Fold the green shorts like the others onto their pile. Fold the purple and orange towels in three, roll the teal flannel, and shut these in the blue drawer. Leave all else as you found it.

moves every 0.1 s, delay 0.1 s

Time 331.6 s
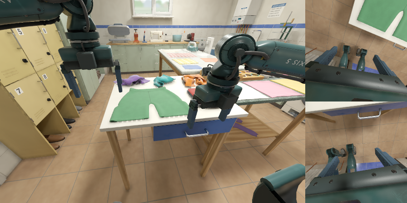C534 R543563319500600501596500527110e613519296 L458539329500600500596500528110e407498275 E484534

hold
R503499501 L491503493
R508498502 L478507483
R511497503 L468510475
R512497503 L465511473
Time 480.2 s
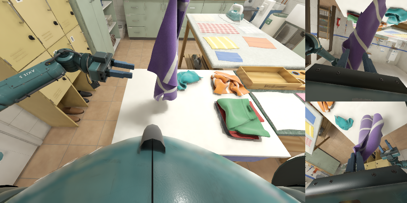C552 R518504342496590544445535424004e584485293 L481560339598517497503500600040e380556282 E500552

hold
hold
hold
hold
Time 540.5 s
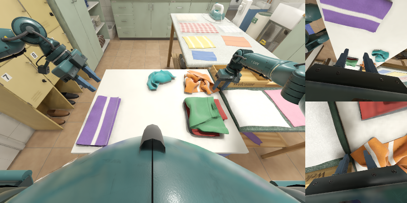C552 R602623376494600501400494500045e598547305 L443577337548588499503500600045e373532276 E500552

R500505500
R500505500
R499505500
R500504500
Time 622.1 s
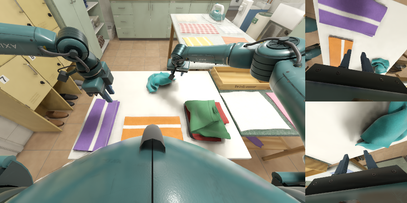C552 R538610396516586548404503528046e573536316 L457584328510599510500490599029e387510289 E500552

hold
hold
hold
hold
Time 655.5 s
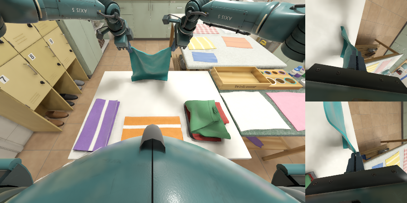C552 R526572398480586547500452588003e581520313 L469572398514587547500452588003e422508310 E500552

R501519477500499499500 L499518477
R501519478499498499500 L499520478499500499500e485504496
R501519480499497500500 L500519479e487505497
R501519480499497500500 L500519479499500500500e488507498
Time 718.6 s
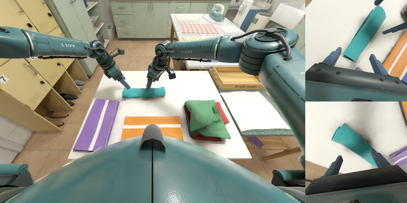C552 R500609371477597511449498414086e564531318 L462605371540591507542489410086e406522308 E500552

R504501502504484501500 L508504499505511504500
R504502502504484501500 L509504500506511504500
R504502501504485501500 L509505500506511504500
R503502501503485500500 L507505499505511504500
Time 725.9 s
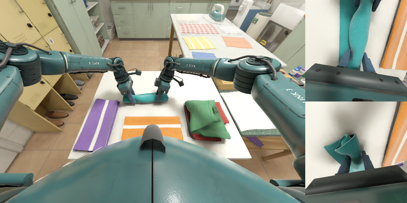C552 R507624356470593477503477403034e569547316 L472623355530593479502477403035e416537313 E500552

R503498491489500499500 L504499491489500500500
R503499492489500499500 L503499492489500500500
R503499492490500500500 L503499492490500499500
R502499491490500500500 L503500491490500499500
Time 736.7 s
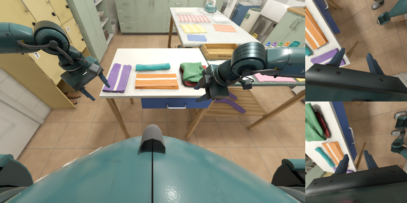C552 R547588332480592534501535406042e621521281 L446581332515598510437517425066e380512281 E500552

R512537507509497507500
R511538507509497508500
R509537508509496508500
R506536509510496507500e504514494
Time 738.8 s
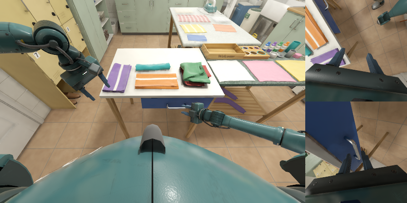C552 R546644353447557563500575433031e616573271 L446581332515598510437517425066e380512281 E500552

R497502503501500500500
R497503504
R497503503
R497503504
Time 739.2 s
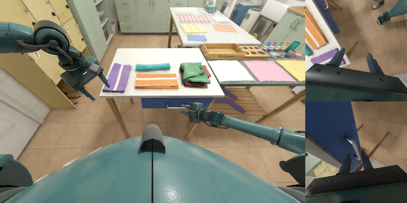C552 R545644354447556564500575434031e615574271 L446581332515598510437517425066e380512281 E500552

R496503504
R496503504
R497503504
R497503503
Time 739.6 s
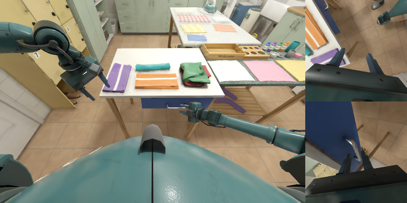C552 R544646356447556564500575434031e613576273 L446581332515598510437517425066e380512281 E500552

R496503503
R497503504e495506501
R497503504
R497503504
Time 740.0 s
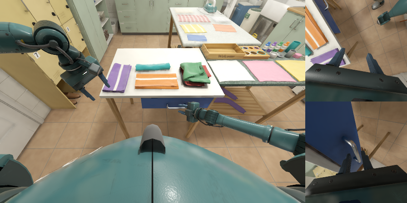C552 R543647358447556564500575434031e612577274 L446581332515598510437517425066e380512281 E500552

R496503504
R497503504
R497503503
R497503504
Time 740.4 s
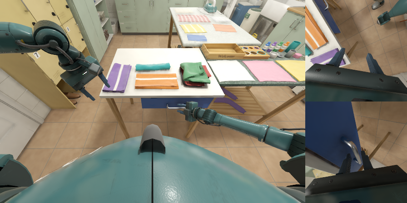C552 R541648359447556564500575434031e610579275 L446581332515598510437517425066e380512281 E500552

R496503504
R497503504
R498502502
hold
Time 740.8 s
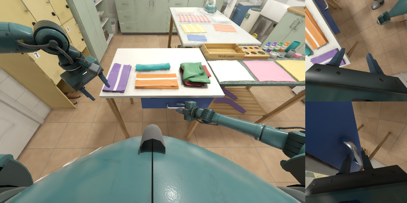C552 R540650361447556564500575434031e608579277 L446581332515598510437517425066e380512281 E500552

hold
R500500500500500500470
hold
hold
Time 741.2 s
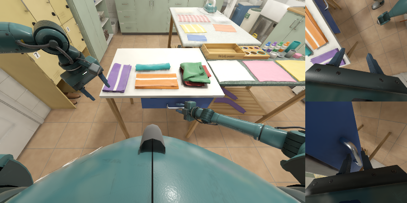C552 R540650361447556564500575434025e608580277 L446581332515598510437517425066e380512281 E500552

hold
hold
hold
hold
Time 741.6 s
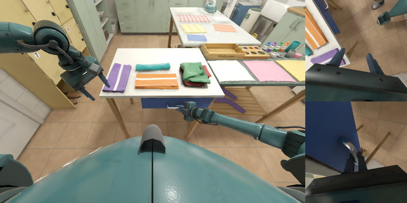C552 R540650361447557563501575434012e608579277 L446581332515598510437517425066e380512281 E500552

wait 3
R500498501
R500498499
R500498497
R500498494
R500498492e501507487
R500498492
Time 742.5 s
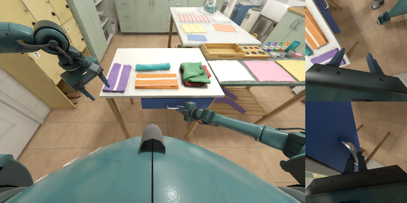C552 R540650359448557564501575434012e608580276 L446581331515598510437517425066e380512281 E500552

R500499493
R500499493
R500499493
R500499492
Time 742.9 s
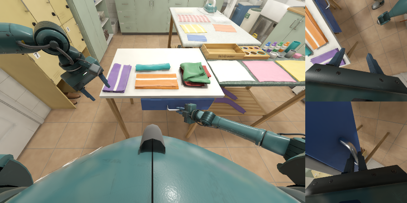C552 R540650357448556564501575434012e608582272 L446581332515598510437517425066e380512281 E500552

R500499493
hold
hold
hold
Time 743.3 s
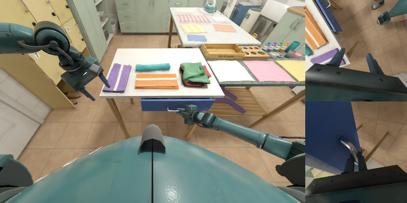C552 R540650355448556564501576435012e609583270 L446581332515598510437517425066e380512281 E500552

R500499495
R500499491e502506488
R500499486e502508482
R500500483e502509479
R500500480e502508476
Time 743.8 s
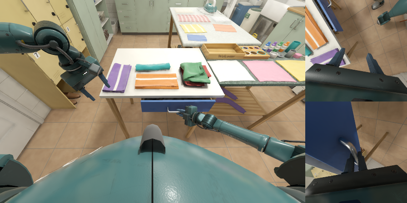C552 R540650352448556564501576435012e610584266 L446581331515598510437517425066e380512281 E500552

R500500478e502508475
R500501477499501502500e501507474
R500501477e501506475
R500501477e500506475
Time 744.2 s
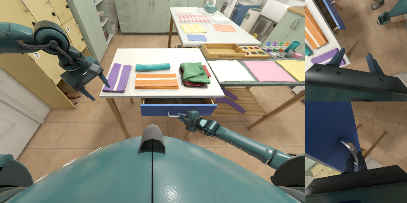C552 R540650344448556564501576435012e610588256 L446581332515598510437517425066e380512281 E500552

R500501477e500505475
R500501478e499505475
R500502478e498504475
R500502477e498503475
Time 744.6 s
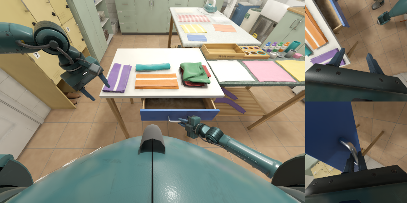C552 R540650335448556564501576435012e610590246 L446581332515598510437517425066e380512281 E500552

R501502477e498502475
R501502477498500502500e497501476
R501503478e498500478
R501503479
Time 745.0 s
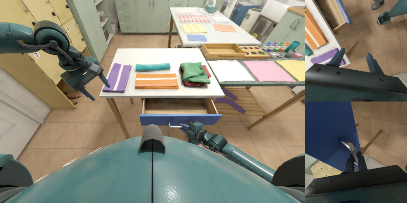C552 R540650327448556564502576435012e609591235 L446581332515598510437517425066e380512281 E500552

R501503481
R501503484
R501503488
R501503493
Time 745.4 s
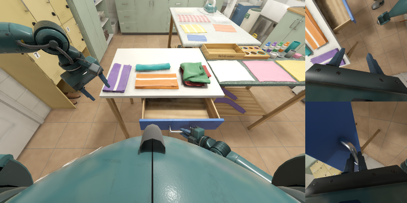C552 R540649320447556564502576435012e609590228 L446581332515598510437517425066e380512281 E500552

hold
hold
R501503498
R501503496
R501503494e497501492
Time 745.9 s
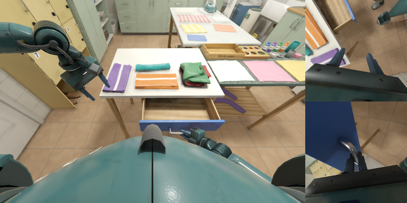C552 R540649318447556564502576435012e609590227 L446581332515598510437517425066e380512281 E500552

R501503492e496501491
R501503492e498499492
R501504492e499499494
R501504493e499499494
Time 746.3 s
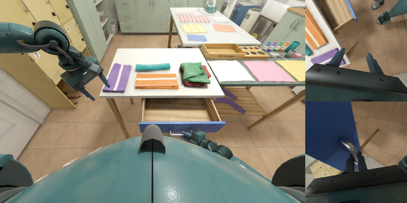C552 R540649316447556564502576435012e608590224 L446581332515598510437518425066e380512281 E500552

R501504492e499499494
R501504492e499499494
R501504492498502501500e499499494
R501504492e499499494
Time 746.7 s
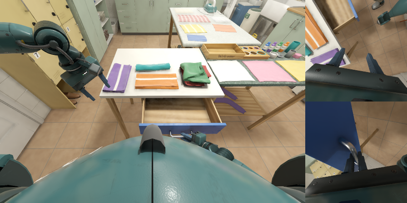C552 R540649313447556564502576435012e607590222 L446581332515598510437517425066e380512281 E500552

R501504492e499499494
R501504493e498499494
R501505492e498499494
R501505492e498499493
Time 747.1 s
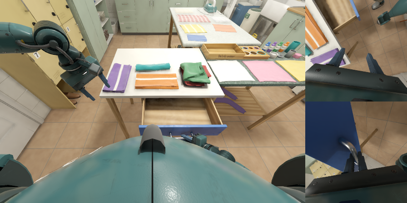C552 R540649311447556564501576435012e607589220 L446581332515598510437518425066e380512281 E500552

R501505492498501501500e498499493
R501505492e497500493
R501505492
R501505492
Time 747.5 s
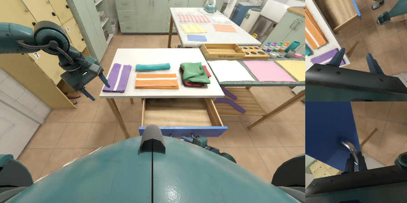C552 R540649308447556564501576435012e607588217 L446581332515598510437517425066e380512281 E500552

R501505492
R501505491
R501506491
R501506492
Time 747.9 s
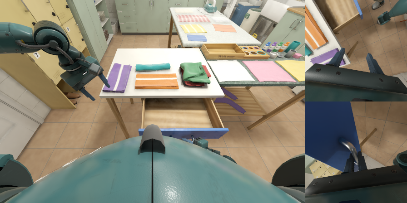C552 R540649306447556564501576435012e607588215 L446581332515598510437518425066e380512281 E500552

hold
hold
hold
R501504498498501501520
R501503498
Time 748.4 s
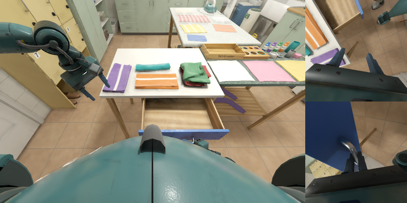C552 R540649305447556564501576435012e607587214 L446581332515598510437518425066e380512281 E500552

hold
hold
hold
hold
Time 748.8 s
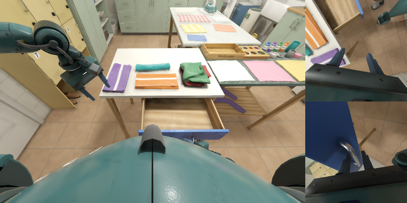C552 R540650304447557563500575433032e607587213 L446581332515598510437517425066e380512281 E500552

hold
R500500500
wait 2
R501499498 L500500500500503500500
R503498496 L499500500501506501500
R504497493 L499500501502510501500
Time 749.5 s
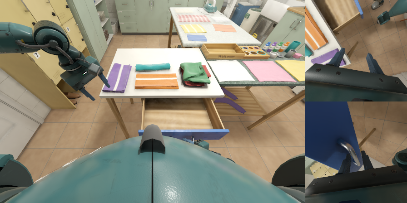C552 R540650304447557563500575433032e607587213 L446581332515598510435517426066e380512281 E500552

R505496492 L499500501502514502500
R506495491 L499500501502516502500
R507494491 L499500501502518502500
R507493492 L498501502503518502500
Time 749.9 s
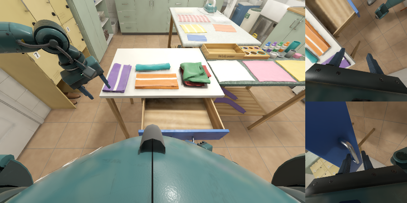C552 R542648300447557563500574433032e609583211 L446581332515598510421518442066e380512281 E500552

R507492494 L498500502503518502500
R507491496499501500500 L498500502503518502500
R507491498498501499500 L498500502503519502500
R507490499497501499500 L498501503502519502500e501498501
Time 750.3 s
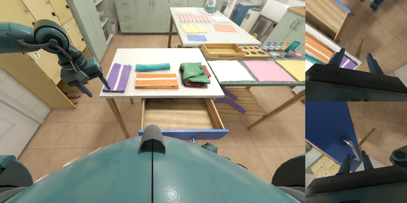C552 R545644298447557563500574433032e611579209 L445581333514598510408517466066e379514281 E500552

R508489500496501499500e501494494 L498501503502518503500
R508487501496501498500e501494494 L499501504503518503500
R508486501496501498500 L498502503503518502500
R508485501495502499500 L498502504502518502500
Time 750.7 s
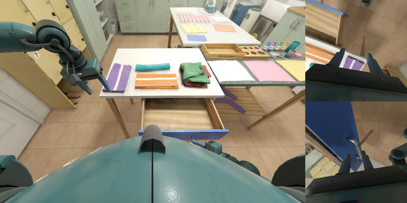C552 R548639298450562560501570429032e612576207 L444581334513599510401514492066e380513282 E500552

R508486501495502499500 L498503504502517502500
R505491501 L499502503502511501500
hold
hold
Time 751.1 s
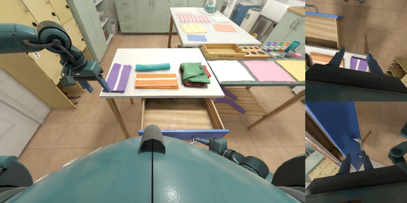C552 R551635298452566558500566425032e614573206 L444582335513599510401512512066e380514283 E500552

hold
R503493501498500499514 L499501501501508501480
R506486502496501499500 L499502503502515502500
R507483503496501499500 L498503505502518502500
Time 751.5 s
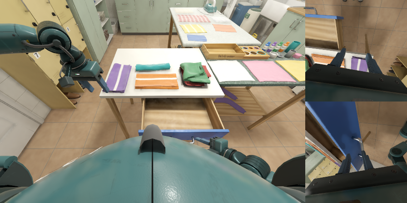C552 R552633299452567557501565424037e614573206 L443583336513599510402511519057e380515283 E500552

R507484503496501499500 L498503505502518502500
R506484503495501498500 L499503505502519502500
R504485503495501498500 L499503505503519502500
R503486504496501499500 L499504505503518502500
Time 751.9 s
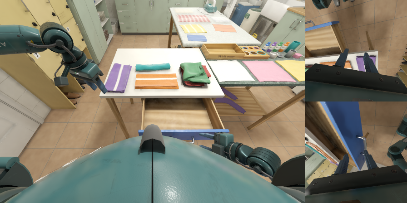C552 R554626300455572553501560420046e618569208 L443584338513599509411507545046e380516284 E500552

R502487504496501498500 L499503505503518502500e503498503
R500487505497498496500 L500503504502518502500
R499487506499494495500 L500502504502519502500
R497489506499493494500 L501503505502519502500
